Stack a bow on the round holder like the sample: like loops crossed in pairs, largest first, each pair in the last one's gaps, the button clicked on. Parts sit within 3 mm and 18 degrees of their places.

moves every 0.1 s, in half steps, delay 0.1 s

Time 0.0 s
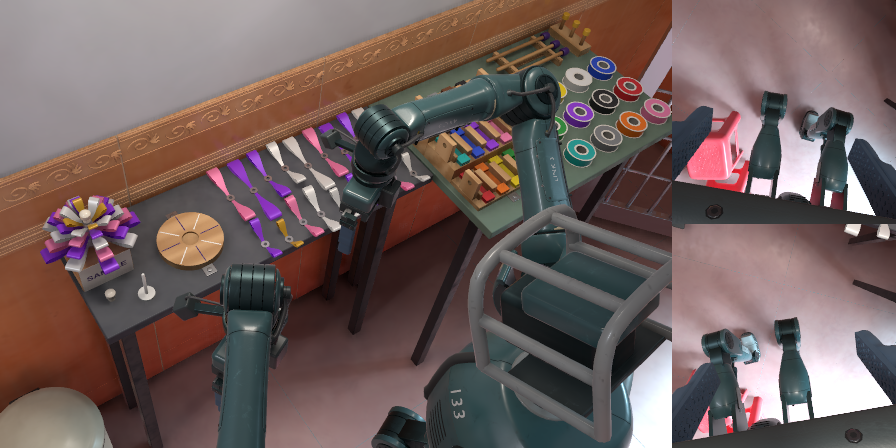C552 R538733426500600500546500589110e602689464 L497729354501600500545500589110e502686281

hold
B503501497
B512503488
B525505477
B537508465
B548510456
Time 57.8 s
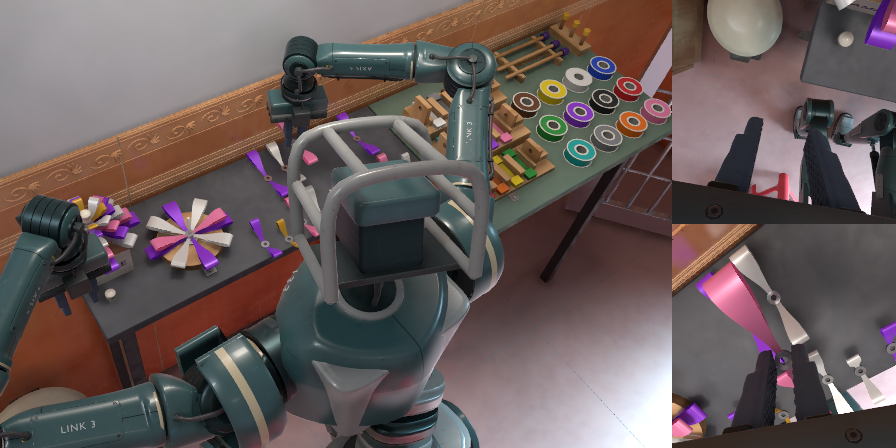C552 R507765498500600500597500525014e583701489 L428753393500600500582500557035e417713320

R407502413e409486487
R406502412500498500500e405488482
R408502411e402490476
R410502412e404494469
R410502415499498502500e404498462
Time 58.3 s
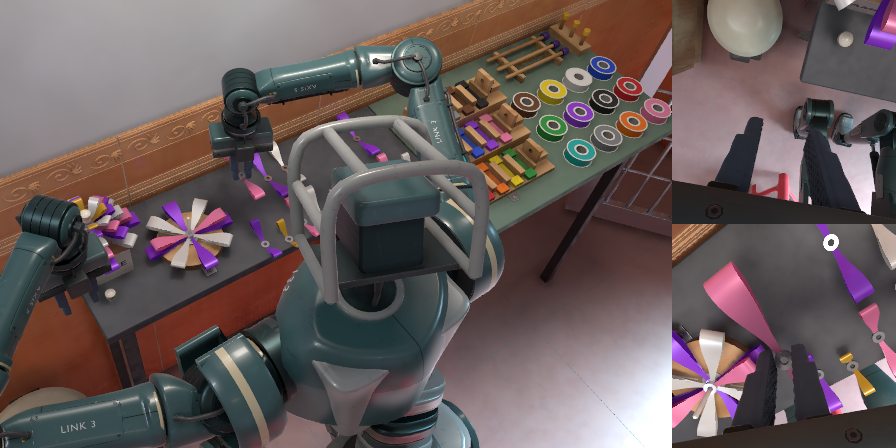C552 R482766474501600500597499526014e558697485 L428753393500600500582500557035e417713320

R414500418499498502508
R422502426502498501500
R441502444
R460500462
R481500482499500502500
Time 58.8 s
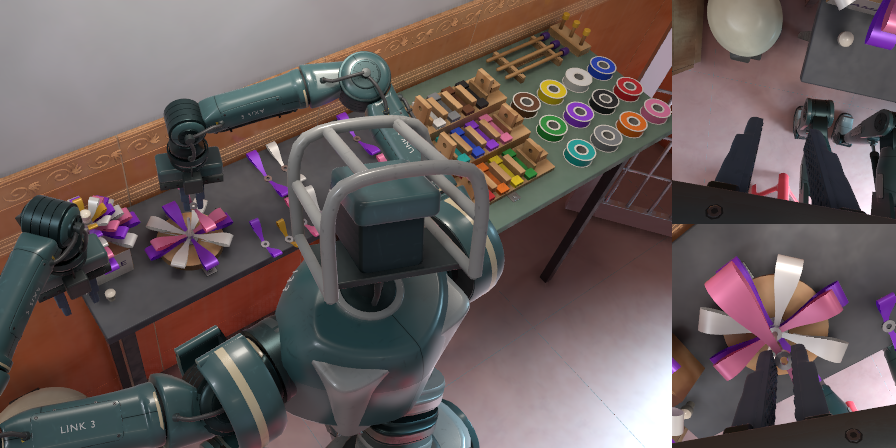C552 R463766455500600500596499527013e535697474 L428754393500600500582500557035e417713320

hold
hold
hold
R500514500
R499528502
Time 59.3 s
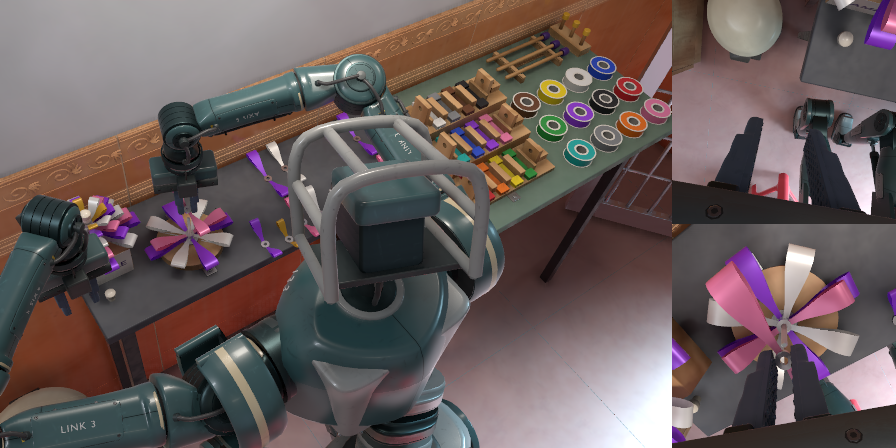C552 R461766453500600500596500527013e533698473 L428753393500600500582500557035e417713320

R499530502
R502522501
R502518501
R500514500
R500508500
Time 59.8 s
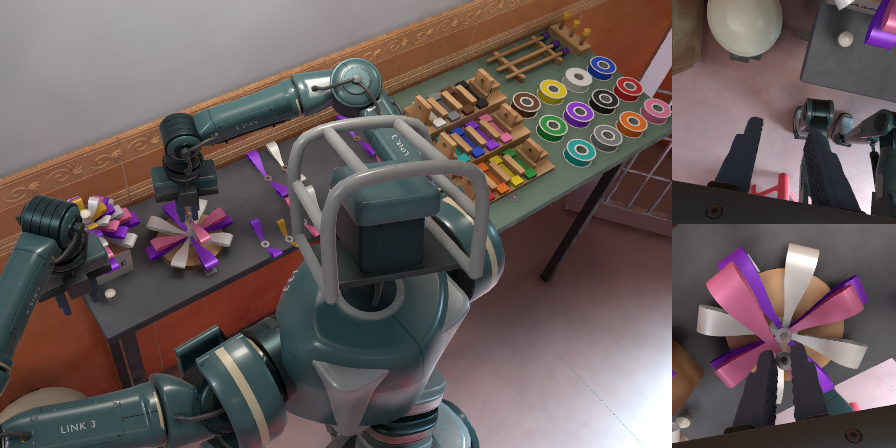C552 R462773454500600500596500527013e532701473 L428753393500600500582500557035e417713320

hold
hold
hold
R500502500
R500518500
R500536500
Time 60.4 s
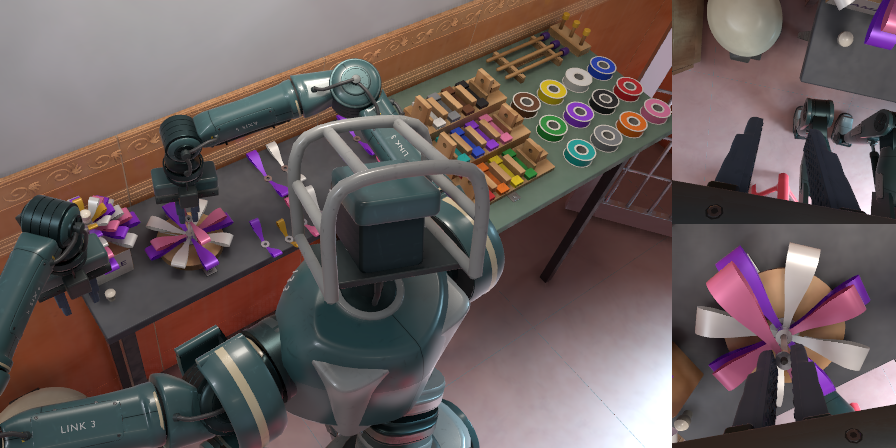C552 R462774454500600500596500527013e532702474 L428753393500600500582500557035e417713320

R500542500e491514499
R500538500
R500524500
R500512500500500500510
R500504500500500500506
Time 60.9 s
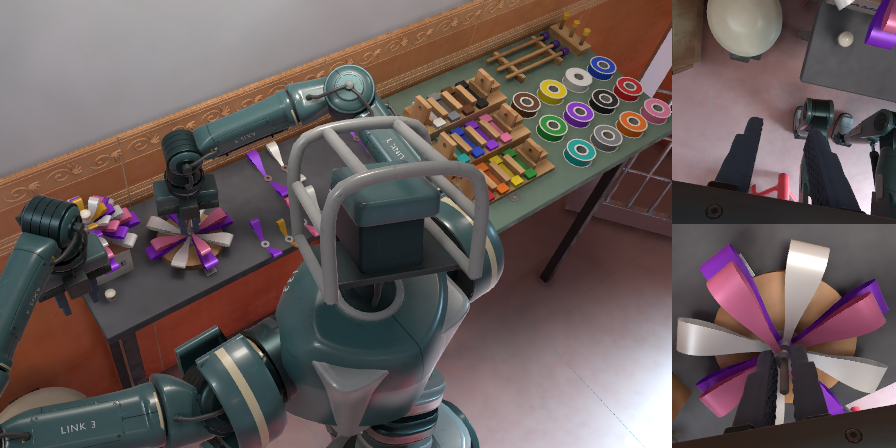C552 R462783453500600500596500527013e531705474 L428754393501600500582500557035e417713320

R500502500
hold
R500496500
R500478500
R500456500
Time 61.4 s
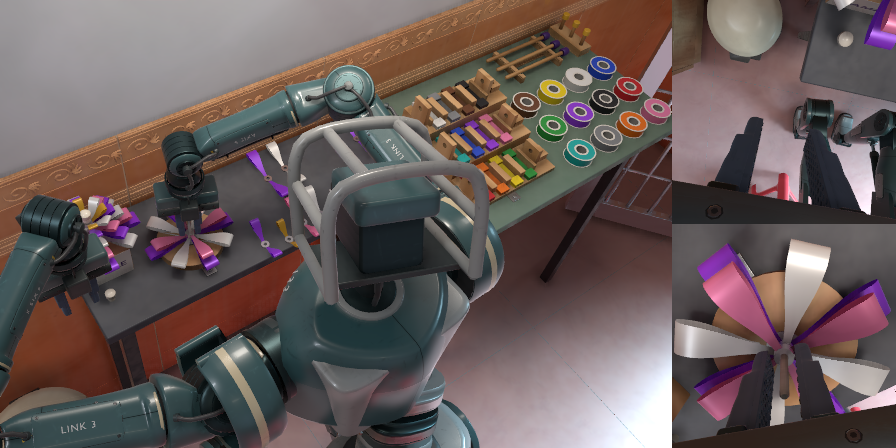C552 R462783453500600500596500527019e531705474 L428753393500600500582500557035e417713320

R502426501
R507410507500500500503
R531430536
R557466569e565480533
R570498588e577494544
